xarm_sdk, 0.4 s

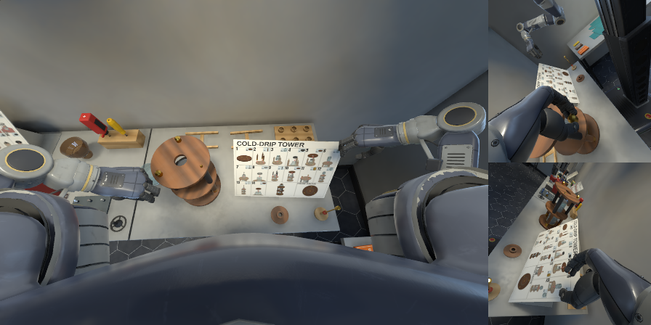R 333 -368 312, 2 5 -100, 34 94 5, 33, tips 15 23 124, 24 70 125, 7 70 125, -10 40 66, -22 39 59. L 217 265 334, 0 -4 -100, 0 100 -4, 11, tips 16 -31 125, 24 -57 126, 6 -57 125, -11 -42 58, -22 -41 53. Base. Head -3 66. Camera 90 -3 828, 41 -2 -91, -5 -100 0
right.set_servo_cartesian([333.2, -367.8, 312.1, 177.1, 0.1, 159.8])
right.set_gripper_position(291)
right.move_thumb(15.4, 22.6, 124.1)
right.move_index(23.8, 70.5, 125.0)
right.move_middle(6.5, 70.3, 125.3)
right.move_ring(-10.0, 40.5, 66.1)
right.move_little(-21.8, 39.3, 59.2)
left.set_servo_cartesian([217.5, 264.9, 333.6, -177.5, 0.1, 180.0])
left.set_gripper_position(101)
left.move_thumb(15.9, -30.7, 125.0)
left.move_index(24.1, -56.9, 126.3)
left.move_middle(6.4, -57.4, 124.7)
left.move_ring(-10.5, -42.0, 58.0)
left.move_little(-21.8, -40.9, 52.5)
base.move(0.0, 0.0, 0.0)
head.move(-2.9, 65.9)

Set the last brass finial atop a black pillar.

right.set_servo_cartesian([333.3, -367.9, 312.3, 177.1, 0.1, 159.9])
right.set_gripper_position(296)
right.move_thumb(15.2, 22.6, 124.0)
right.move_little(-21.5, 39.3, 59.3)
left.set_servo_cartesian([248.3, 170.6, 365.3, -177.1, 0.0, 179.9])
left.set_gripper_position(0)
left.move_thumb(17.4, -40.5, 122.7)
left.move_index(23.2, -51.0, 124.4)
left.move_middle(6.3, -54.7, 123.4)
left.move_ring(-10.5, -42.8, 57.1)
left.move_little(-21.7, -40.9, 51.7)
base.move(0.0, -0.1, 0.0)
